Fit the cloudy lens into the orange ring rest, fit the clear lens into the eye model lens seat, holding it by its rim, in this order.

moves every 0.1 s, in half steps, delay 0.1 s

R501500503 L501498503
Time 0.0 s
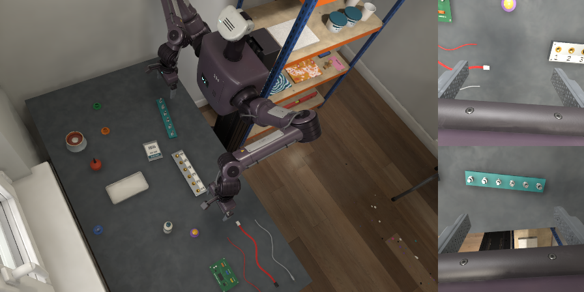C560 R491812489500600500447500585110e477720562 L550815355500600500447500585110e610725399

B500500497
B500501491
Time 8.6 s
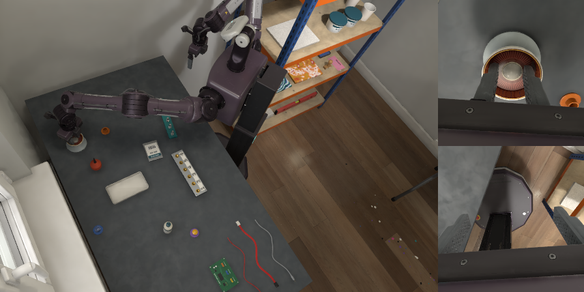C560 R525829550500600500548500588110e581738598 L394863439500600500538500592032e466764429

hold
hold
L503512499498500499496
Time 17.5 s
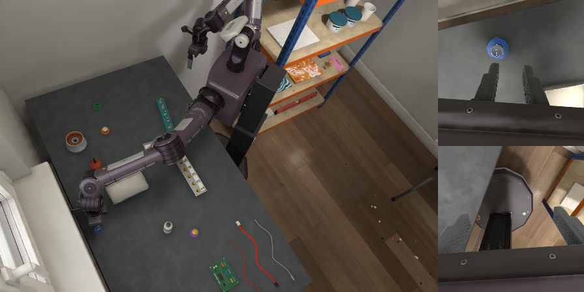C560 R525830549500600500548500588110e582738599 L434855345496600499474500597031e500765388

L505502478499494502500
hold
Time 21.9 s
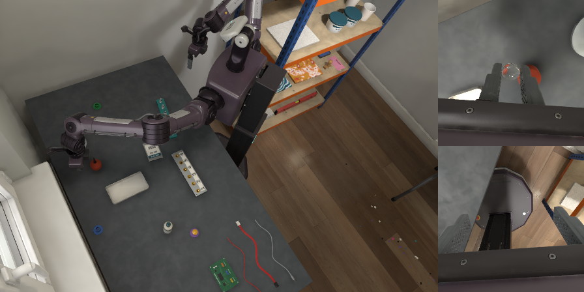C560 R525830550500600500548500588110e582738598 L409846403495600499490500599023e486758402

L462508597502508501500
L465512596502508501500
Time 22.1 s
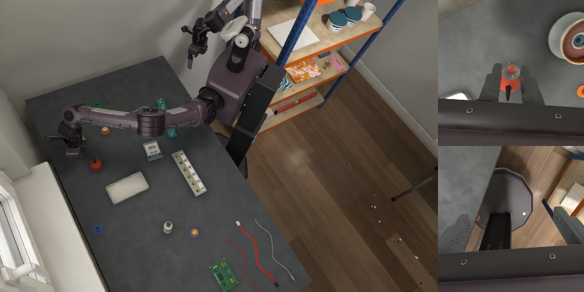C560 R525830550500600500548500588110e582738598 L404846414495600499493501600023e481757408

L467512591500508500500
L472514582500510500500
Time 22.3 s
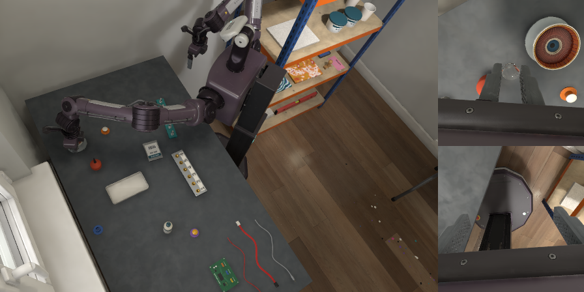C560 R525830550500600500548500588110e582738598 L400848425495600499496501600023e477757414

L477512564501510503500
L485508544501508503500
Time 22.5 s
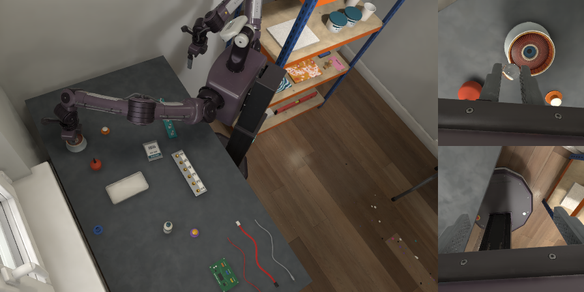C560 R525830550500600500548500588110e582738598 L397849432496600499498501600023e472758421

L495502522
hold
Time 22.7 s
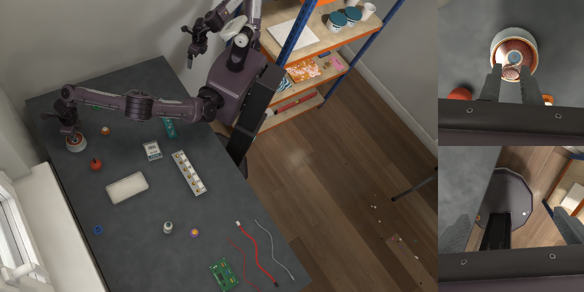C560 R525830550500600500548500588110e582738598 L394851439495600499503501600023e471759424

hold
hold
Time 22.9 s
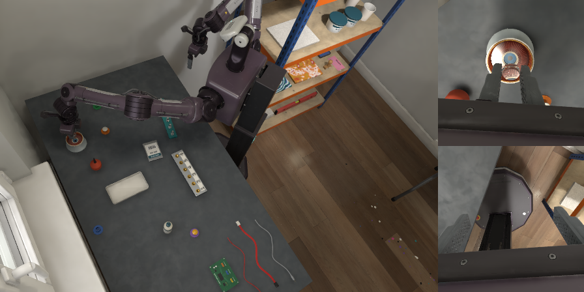C560 R525830550500600500548500588110e582738598 L394851440495600500503501600023e470759424

hold
hold
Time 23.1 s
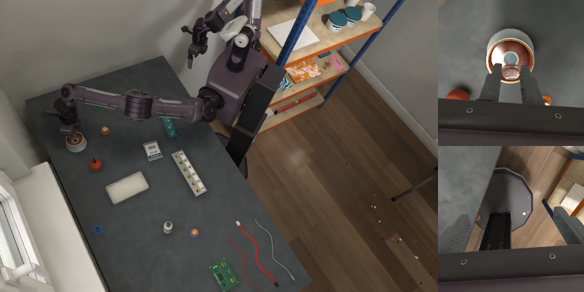C560 R525830549500600500548500588110e582738598 L394851440495600500503500600023e470759424

L503512499
L501528498
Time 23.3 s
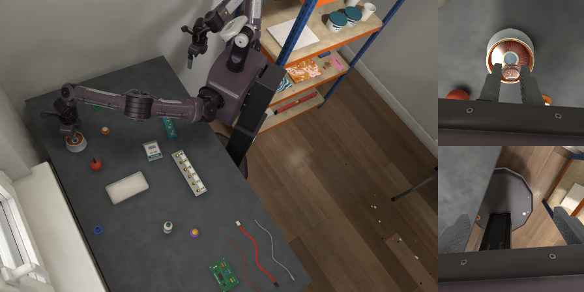C560 R525830550500600500548500588110e582738598 L394851440495600500503500600023e470759424

L501536498
L503534499
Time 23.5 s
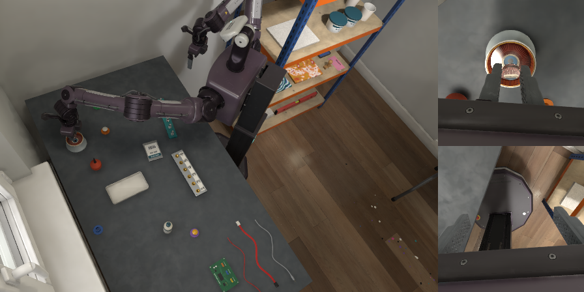C560 R525830550500600500548500588110e582738598 L394855440495600500503500600023e470761424

L504526500
L504520502
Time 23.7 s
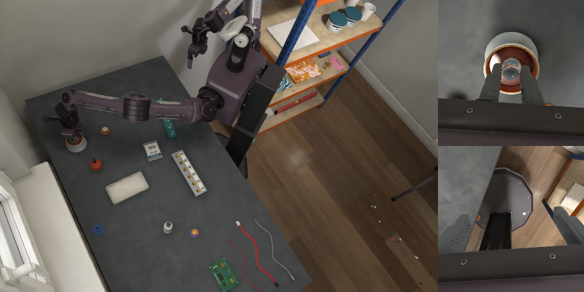C560 R525830549500600500548500588110e582738598 L394859439495600500503500600023e469763424

L502514501
L502510501
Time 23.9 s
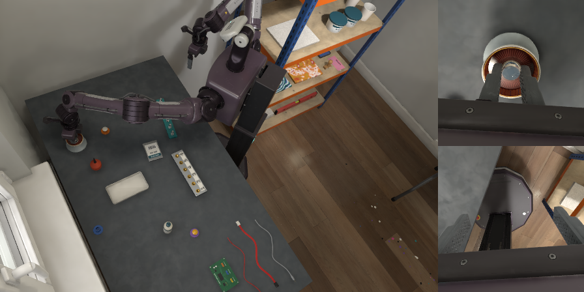C560 R525830550500600500548500588110e582738598 L394862439495600500503500600023e468764424

hold
hold
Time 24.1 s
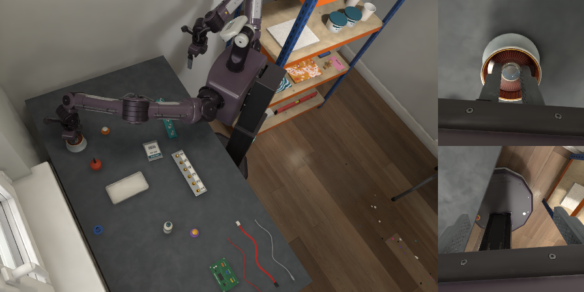C560 R525830550500600500548500588110e582738598 L394863440495600500503500600023e468764424

L504496500
L506496501
hold
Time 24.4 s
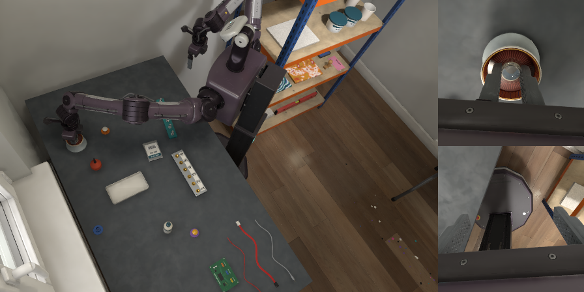C560 R525830550500600500548500588110e582738598 L394862439495600500503500600023e468764424

L504498500
hold
L502500501
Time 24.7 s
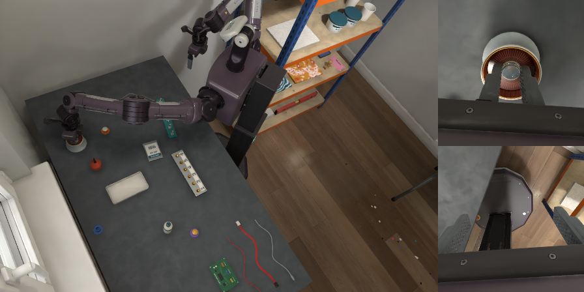C560 R525830550500600500548500588110e582738598 L394863439495600500503500600023e468764423

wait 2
L502498501500500500507
hold
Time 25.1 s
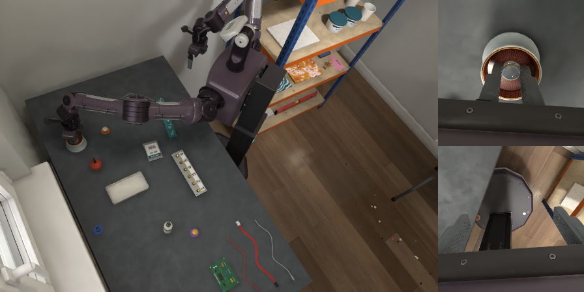C560 R525830550500600500548500588110e582738598 L394863439495600500503500600023e468764423

hold
hold
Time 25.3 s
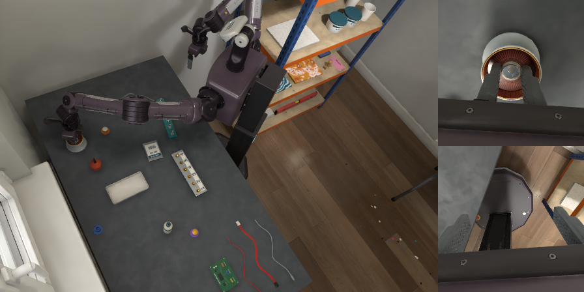C560 R525830550500600500548500588110e582738598 L394863439495600500503500600027e468764424

L504496500
L504486500
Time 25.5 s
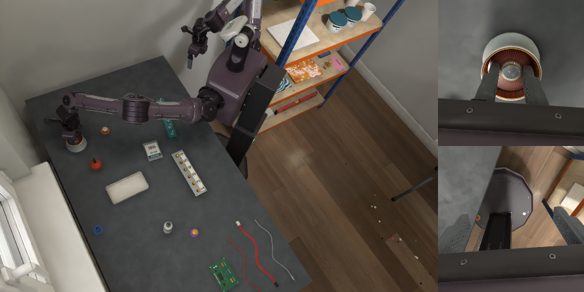C560 R525830550500600500548500588110e582738598 L394863440495600500503500600030e468764424

L502470501
L504450502e508476512
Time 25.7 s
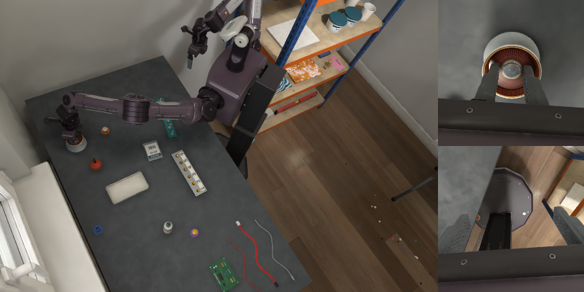C560 R525830549500600500548500588110e582738598 L394861439495600500503500600030e468764423

L504436502e511468514
L504432502
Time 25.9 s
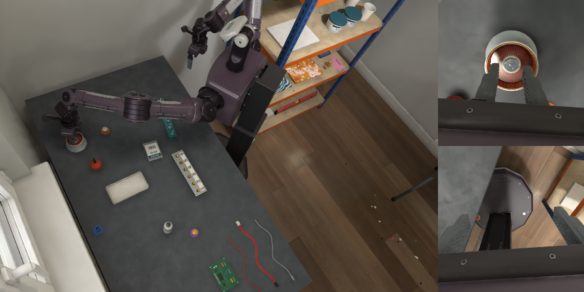C560 R525830550500600500548500588110e582738598 L394855439495600500503500600030e470761424

L503436499
L503450499
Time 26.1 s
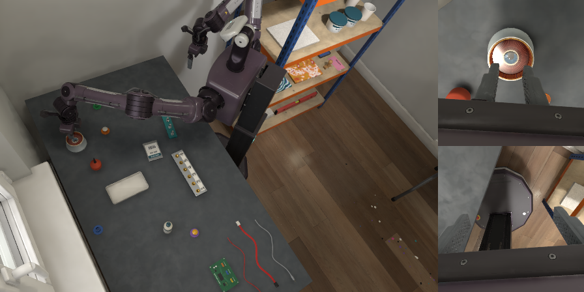C560 R525829550500600500548500588110e582738598 L394848440495600500503500600030e471758425

L502464501
L502480501
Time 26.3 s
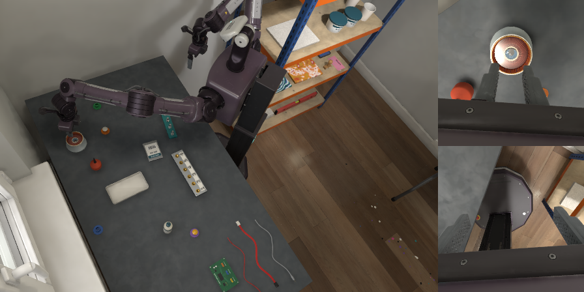C560 R525830550500600500548500588110e582738598 L394843439495600500503500600030e472755425

hold
L504498500
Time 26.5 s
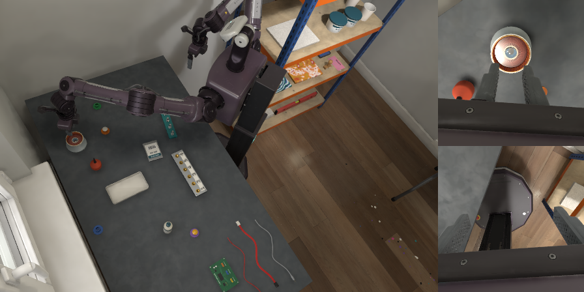C560 R525830550500600500548500588110e582738598 L394841440495600500503500600030e473754426

hold
hold
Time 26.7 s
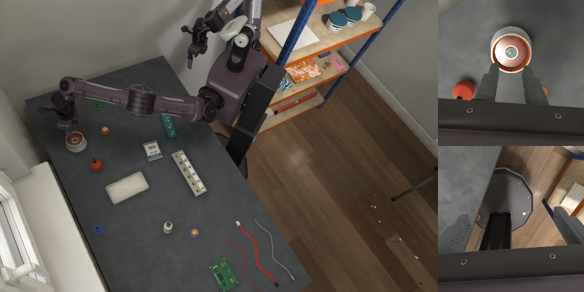C560 R525830550500600500548500588110e582738598 L394841439495600500503500600030e473754426

hold
hold
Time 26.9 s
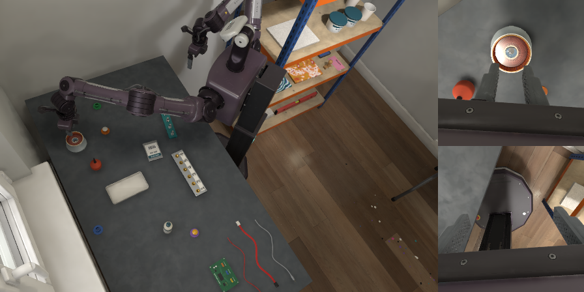C560 R525830550500600500548500588110e582738598 L394841439495600500503500600030e473754426

hold
hold
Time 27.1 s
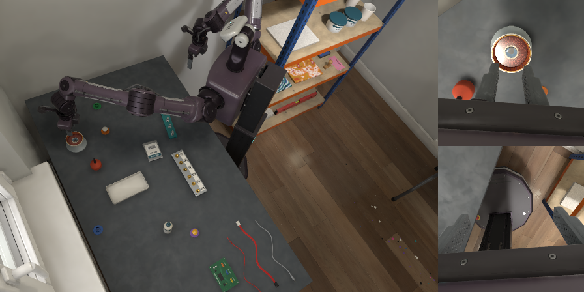C560 R525830550500600500548500588110e582738598 L394841439495600500503500600030e473754426

done
